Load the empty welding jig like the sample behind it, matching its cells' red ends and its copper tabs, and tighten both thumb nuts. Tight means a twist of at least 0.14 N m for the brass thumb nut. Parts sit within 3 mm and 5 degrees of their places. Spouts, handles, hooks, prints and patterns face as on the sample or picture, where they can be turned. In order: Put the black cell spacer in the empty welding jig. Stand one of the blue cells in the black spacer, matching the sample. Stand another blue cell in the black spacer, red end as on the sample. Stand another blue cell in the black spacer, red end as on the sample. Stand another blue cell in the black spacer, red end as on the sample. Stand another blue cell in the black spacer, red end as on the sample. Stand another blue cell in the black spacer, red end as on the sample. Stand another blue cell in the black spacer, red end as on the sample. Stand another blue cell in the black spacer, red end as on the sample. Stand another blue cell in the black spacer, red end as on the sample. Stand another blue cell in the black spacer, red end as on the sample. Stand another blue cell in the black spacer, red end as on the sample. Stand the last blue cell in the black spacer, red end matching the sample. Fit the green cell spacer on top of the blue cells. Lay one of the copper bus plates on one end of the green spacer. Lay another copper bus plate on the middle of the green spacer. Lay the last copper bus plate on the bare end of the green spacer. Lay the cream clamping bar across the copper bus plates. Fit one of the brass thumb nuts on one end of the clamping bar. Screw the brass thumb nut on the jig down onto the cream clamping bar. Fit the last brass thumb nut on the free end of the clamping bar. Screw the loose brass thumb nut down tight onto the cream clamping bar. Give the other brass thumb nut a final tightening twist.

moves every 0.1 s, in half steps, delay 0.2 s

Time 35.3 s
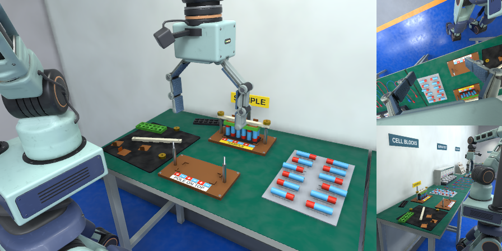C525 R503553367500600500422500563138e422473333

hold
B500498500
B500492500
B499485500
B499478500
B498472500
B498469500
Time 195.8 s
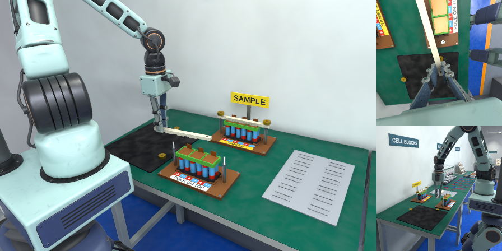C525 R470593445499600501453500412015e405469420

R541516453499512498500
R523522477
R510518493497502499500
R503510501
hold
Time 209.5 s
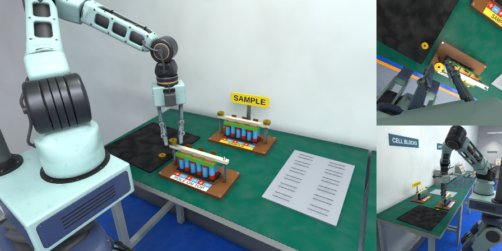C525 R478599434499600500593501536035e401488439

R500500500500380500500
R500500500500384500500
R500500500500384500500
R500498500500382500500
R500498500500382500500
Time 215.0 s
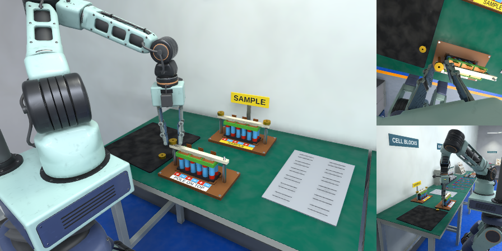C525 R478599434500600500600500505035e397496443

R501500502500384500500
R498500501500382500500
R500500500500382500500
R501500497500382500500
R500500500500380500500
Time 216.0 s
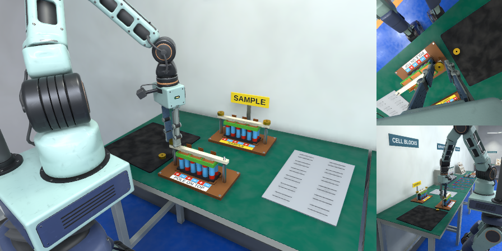C525 R478599434499600500434500575035e413471425

R500500500500382500500
R500500500500382500500
R500500500500382500500
R500500500500382500500
R500500500500384500500e518492481
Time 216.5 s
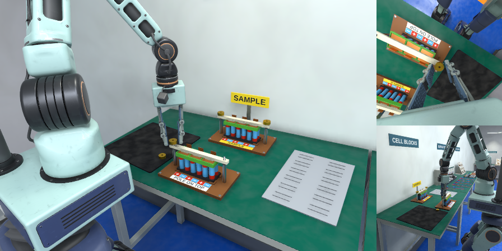C525 R478599434499600500404499474035e424462415

R500500500502382499500e506496491
R498500501500400500478
R498500501500474500500
R500500500500556500500
R499500498500602500500
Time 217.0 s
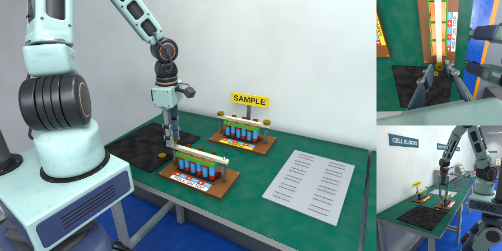C525 R478599434500600500468500405033e429460410

R500500500500614500500
R500500500500616500500
R500500500500618500500
R501500502500618500500
R501500502500618500500
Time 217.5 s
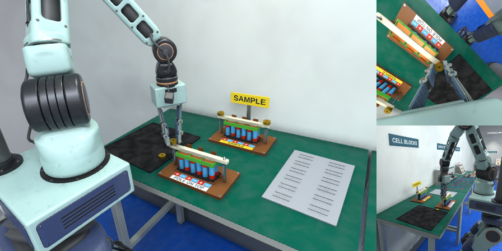C525 R478599434500600500401500484024e419465419

R501500502500616500500
R501500502500616500500
R501500502500618500500
R501500502500618500500
R501500502500618500500
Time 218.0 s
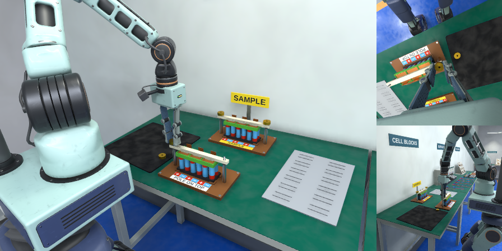C525 R478599434500600500434500575024e410474428

R503500501500616500500
R503500501500616500500
R502500499500616500500
R502500499500618500500e478550529
R502500499500620500500
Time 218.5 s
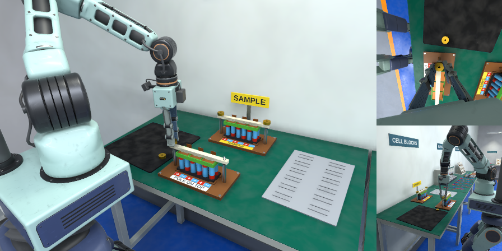C525 R478599434500600500538500593024e401486438

R502500499500618500500
R502500499500620500500e486546522
R502500499500618500500
R502500499500618500500
R502500499500618500500e489542517
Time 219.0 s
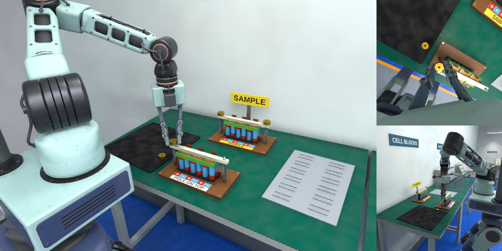C525 R478600434500600500600500506024e396499444

R502500499500618500500e497516507
R500500500500620500500
R500500500500608500500
R500500500500568500500
R500500500500524500500
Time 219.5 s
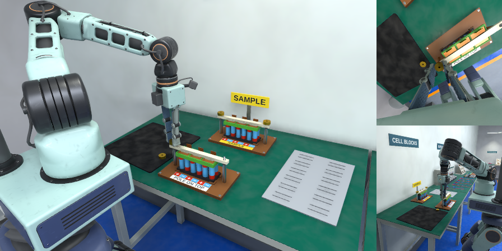C525 R478600434500600500550500413024e394507447

hold
hold
R500500500500458500510
R500500500500416500500
R500500500500394500500e507462486
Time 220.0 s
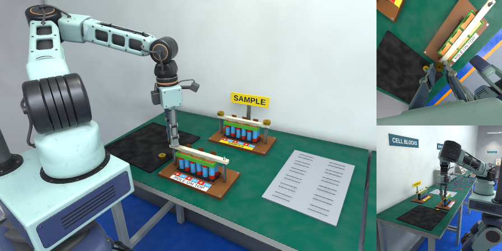C525 R478600434500600500535500406025e394509448

R500500500500386500500
R500500500500382500500e511460483
R502498499500382500500
R499500498500380500500
R500500500500382500500e516456477
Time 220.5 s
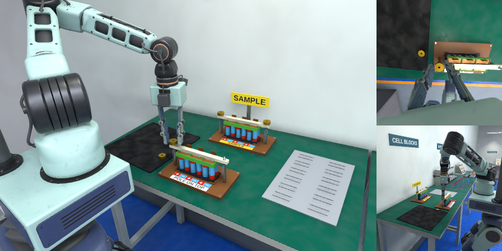C525 R478600434500600500598500482035e397499444

R500500500500384500500
R500500500500384500500
R500500500500382500500
R500498500500384500500e523456470
R500498500500382500500
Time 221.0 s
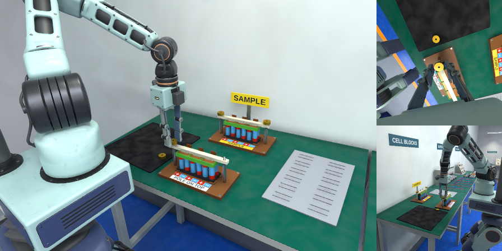C525 R478600434500600500550500587035e404483436

R500500500500382500500
R500500500500380500500
R500500500500382500500
R500500500500382500500
R500500500500382500500
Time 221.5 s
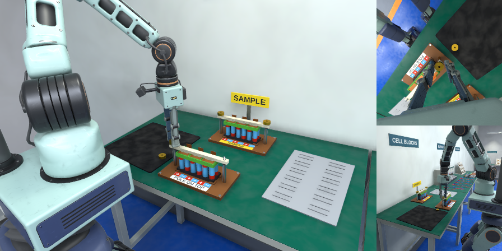C525 R478599434500600500443500582035e413471425

R500500500500382500500
R500500500500382500500
R500500500500382500500
R500498500500384500500
R500498500500384500500
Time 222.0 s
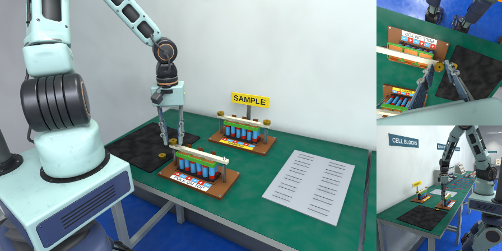C525 R478599434500600500400500496035e422464417

R500500500500382500500e517492482
R500500500500382500500e507496493
R498500501500396500478
R500500500500476500500
R501500497500558500500
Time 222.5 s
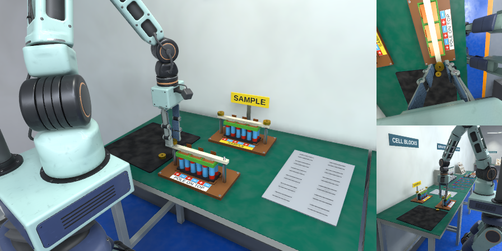C525 R478599434500600500466500406034e430460410

R498500501500602500500
R498500501500614500500
R498500501500618500500
R499500503500620500500
R499500503500620500500
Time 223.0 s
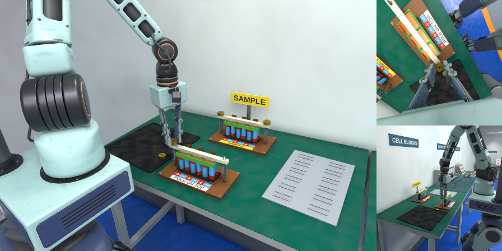C525 R478599434500600500412500452025e424462415

R501500502500616500500
R501500502500616500500
R501500502500618500500
R502500503500618500500
R502500503500618500500
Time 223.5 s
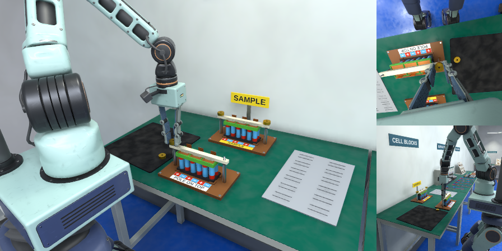C525 R478599434500600500419500558024e413471426

R504500502500620500500
R503500501500620500500
R503500501500618500500
R503500501500616500500
R504500499500618500500e480552531
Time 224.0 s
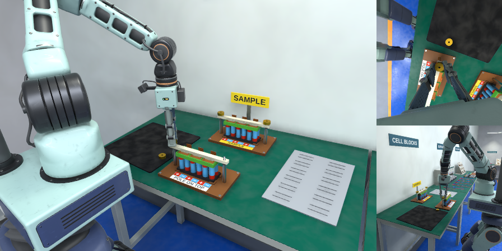C525 R478600434500600500528500596024e401486437

R503500498500618500500
R503500498500618500500
R503500498500618500500e487548523
R502500499500618500500
R501500497500620500500
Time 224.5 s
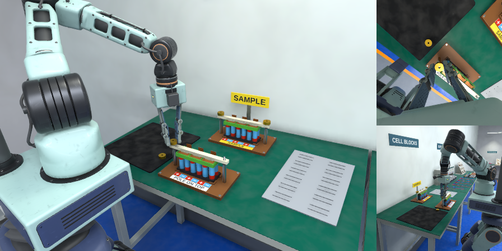C525 R478600434500600500596500528024e397496443

R501500497500620500500e491542518
R501500497500618500500e500514507
R501500497500618500500
R499500498500610500500
R499500498500568500500
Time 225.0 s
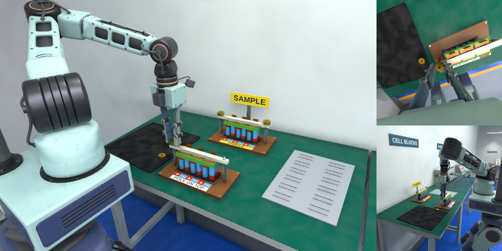C525 R478600434500600500567500426024e395506447

R499500498500526500500
hold
hold
R499500498500458500510
R499502498500414500500
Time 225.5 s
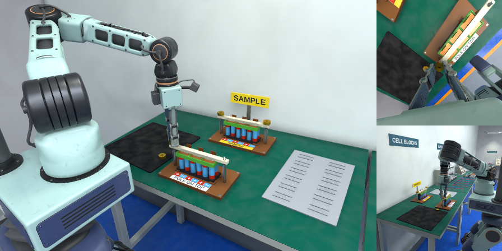C525 R478600434500600500531500405024e394508448

R500500500500392500500e510464486
R501500502500386500500
R500500500500384500500
R500500500500384500500e514460481
R500500500500384500500
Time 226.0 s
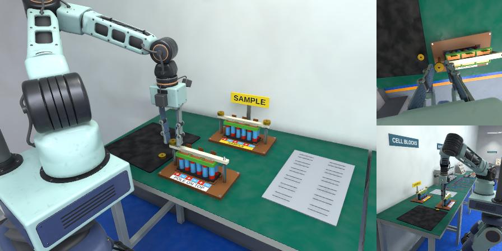C525 R478600434500600500592500461035e396501445

R500500500500380500500
R500498500500380500500e519456475
R500498500500382500500
R500500500500382500500
R500500500500382500500
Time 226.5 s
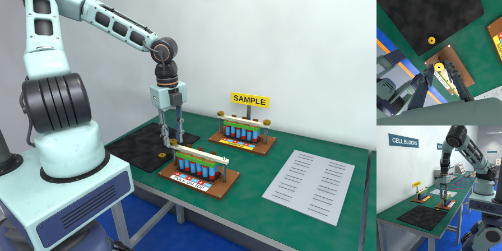C525 R478600434500600500575500566035e401488439

R500500500500382500500
R500500500500382500500
R500500500500384500500
R500498500500384500500
R500498500500382500500
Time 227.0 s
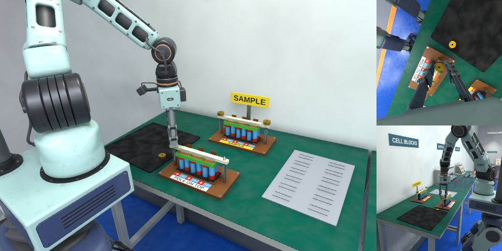C525 R478600434500600500474500596035e410475430

R500500500500382500500
R500500500500382500500
R500500500500384500500
R500500500500384500500
R500500500500382500500
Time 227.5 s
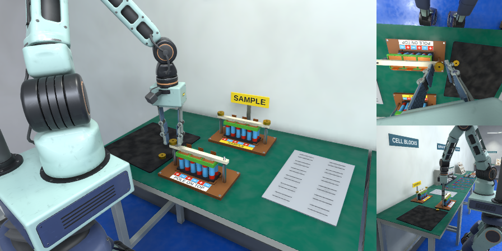C525 R478600434500600500400500508035e423464417

R500500500500384500500
R500500500500384500500e516492484
R500500500500384500500e506498494
R500500500500396500478
R500500500500474500500
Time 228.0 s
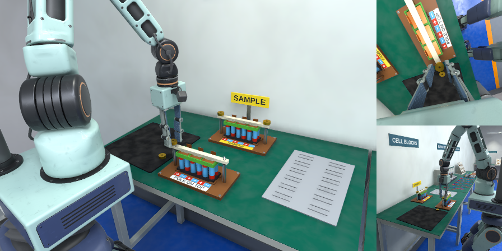C525 R478600434500600500440500420035e429461411

R500500500500558500500
R498500501500600500500
R500500500500616500500
R500500500500618500500
R500500500500618500500
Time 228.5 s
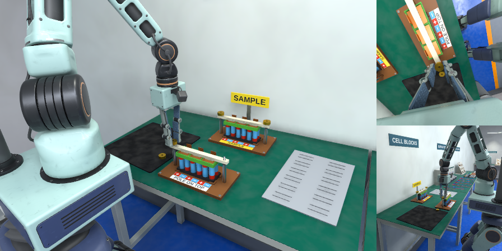C525 R478600434500600500425500434025e426462413

R501500502500616500500
R501500502500618500500
R501500502500618500500
R501500502500618500500
R501500502500618500500
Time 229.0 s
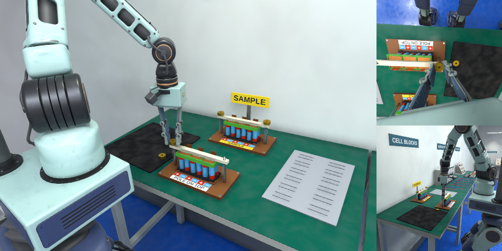C525 R478600434500600500408499539025e415469424

R503500501500618500500
R503500501498618501500
R503500501500618500500
R503500501500620500500
R502500499500618500500
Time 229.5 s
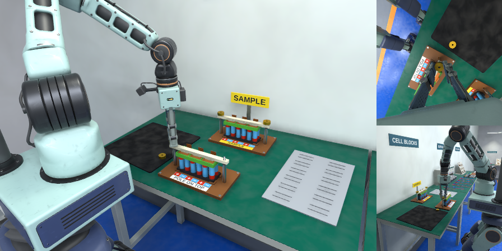C525 R478600434499600500494500600025e405481434

R502500499500618500500e477550530
R502500499500618500500
R502500499500618500500
R502500499500618500500e483546521
R502500499500618500500
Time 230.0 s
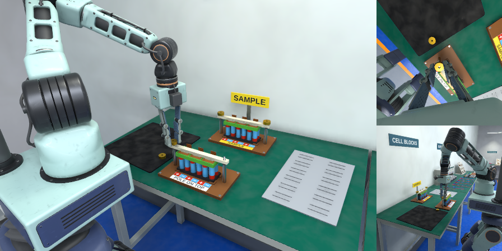C525 R478600434500600500588500548025e398494442

R502500499500616500500
R502500499500618500500e489542517
R502500499500618500500e497522509
R502500499500620500500e501504502
R502500499500608500500
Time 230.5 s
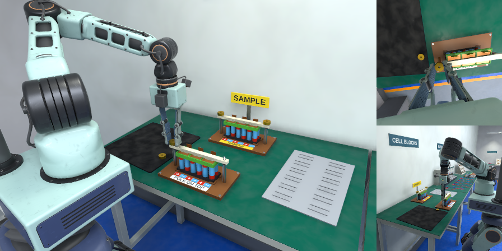C525 R478600434500600500582500442025e395506447

R502500499500568500500
R502500499500524500500
hold
hold
R502500499500500500511
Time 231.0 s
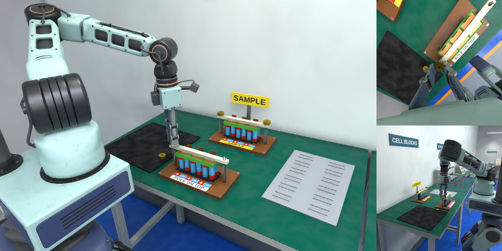C525 R478600434500600500531500405025e394508448

hold
hold
hold
R497498499
R498490501500498500500
R498480501500492500500
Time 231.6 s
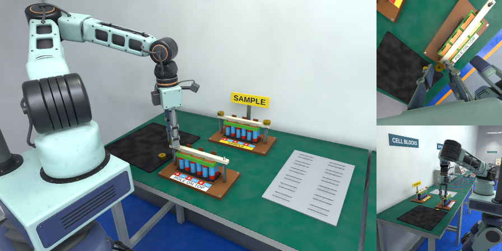C525 R478600434500600500531500405036e394508448

R498468504500478500500
R493460507500462500505
R488462515500442500500e483468475
R483468521500422500500e481466472
R478484524498414501500
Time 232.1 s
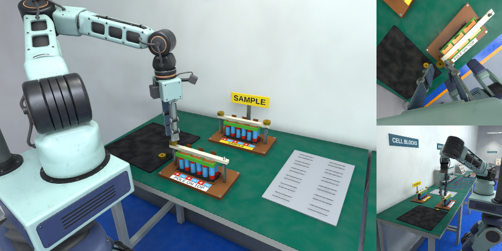C525 R477593435500600500546500411036e392503445

R478498524498414501500
R479512526500414500500
R479524526500416500500e494478480
R476540526500416500500e499488488
R478554524500416500500e505492497
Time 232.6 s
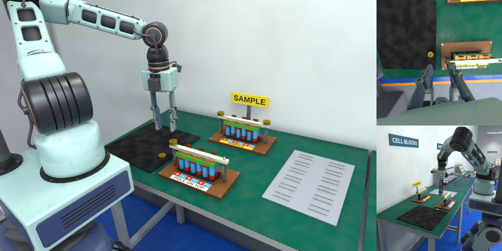C525 R472590441500600500595500470041e388494437

R480572521501418502500e514500510
R483582518501428502500
R489580512502446499500
R494564506502468499500
R497544499500484500500
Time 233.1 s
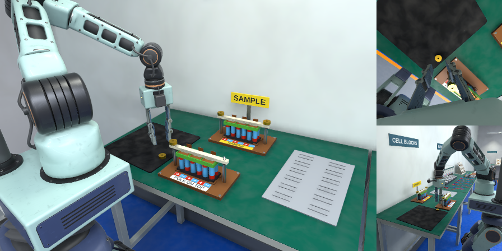C525 R466607447499600499590501544041e391493438

R500526500
hold
hold
hold
R500500500
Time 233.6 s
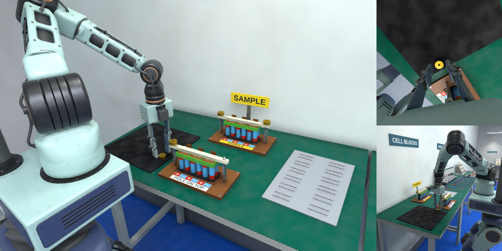C525 R465618448500600499581501558041e393498442

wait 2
R500508500
R500514500502498499500
R500516500
R499514498
R500510500
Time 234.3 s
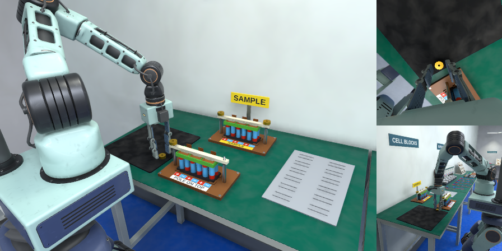C525 R466619448500600500581500558041e394498443

R500506500
hold
hold
R500500500500500500474
hold
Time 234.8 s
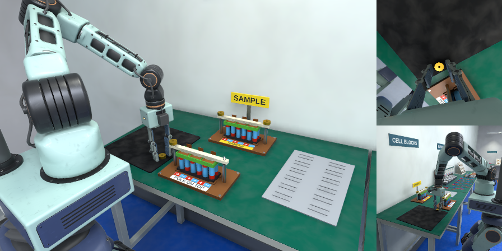C525 R465622448500600500581500559041e394500444

hold
hold
hold
hold
hold
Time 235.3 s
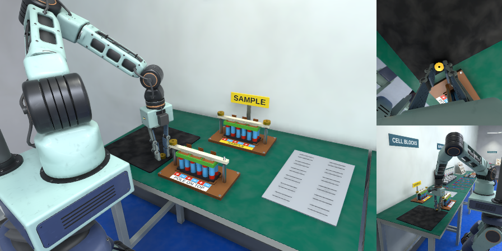C525 R465622448500600500581500559025e394500444

hold
R500490500
R500476500500498500500
R499458496500492500500
R499440491500484500500
R499418481500466500500
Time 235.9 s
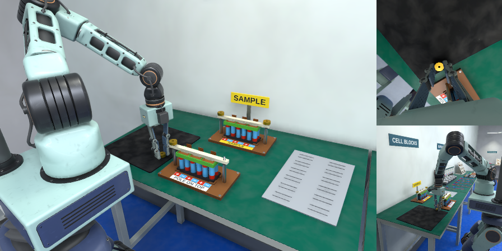C525 R465619448500600500581500559024e394498443

R503404469498450501500
R510408457498436501500
R513420451498426501500
R518436444497420499500
R525452444499418498500e533442442
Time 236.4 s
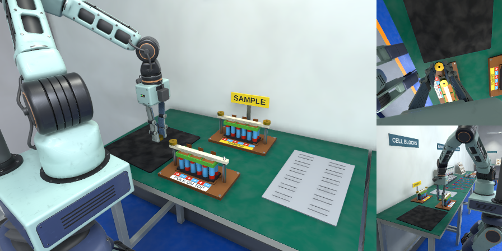C525 R466597441500600501553499585024e392481428

R531466446499418498500
R535476448497416499500
R539486450497416499500
R545494453497414499500
R549500455499416498500
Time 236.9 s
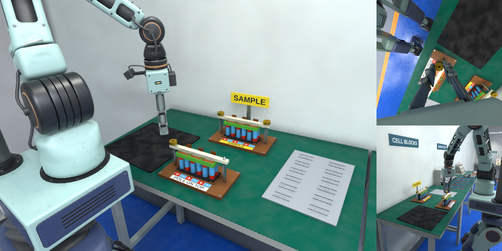C525 R474584425500600501471499596024e407461407

R553506460499416498500e580474451
R555510463499416498500e571486474
R558512468499416498500e561500505
R562516473499418498500e550510532
R563520475499416498500e557514534
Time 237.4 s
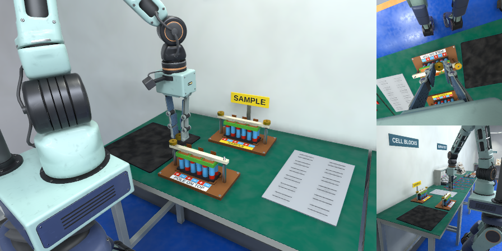C525 R487585415499600500414499552024e425455397

R567520477500416500500e560518532
R569520480502416499500e554526545
R568520486502416499500e549534559
R565520493501420497500e547538560
R551518497499432498500e538534549
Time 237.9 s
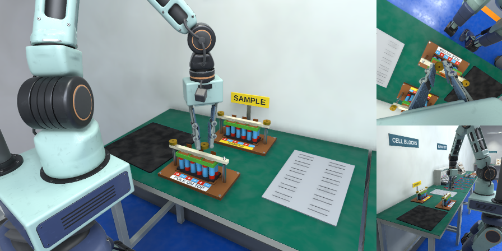C525 R504590408499600500403499475024e441460407

R536514500499448498500e528524527
R520512501501466497500e518512509
R509512499502484499500
hold
hold
